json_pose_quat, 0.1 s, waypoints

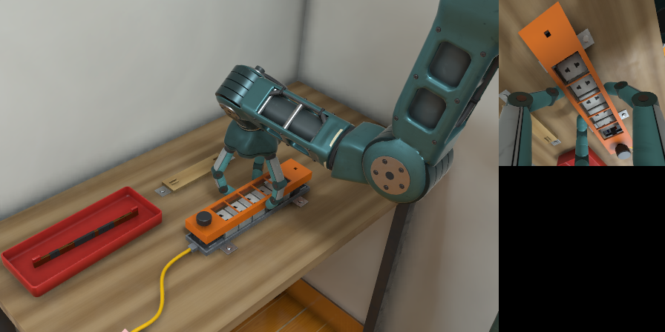R 417 -12 43, -4 0 -100, -53 85 2, 63, tips 0 -37 151, 41 23 153, -31 18 151. Base. Camera -174 577 733, 57 -56 -61, -67 -74 5
{"arm": {"position": [0.417, -0.012, 0.043], "rotation": [0.018, 0.277, -0.961, -0.004], "gripper": 0.063, "thumb": [0.000, -0.037, 0.151], "index": [0.041, 0.023, 0.153], "middle": [-0.031, 0.018, 0.151]}, "base": [0.000, 0.000, 0.000]}

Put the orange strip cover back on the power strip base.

{"arm": {"position": [0.417, -0.012, 0.035], "gripper": 0.049, "thumb": [0.000, -0.028, 0.148], "index": [0.018, 0.010, 0.147], "middle": [-0.018, 0.010, 0.146]}}
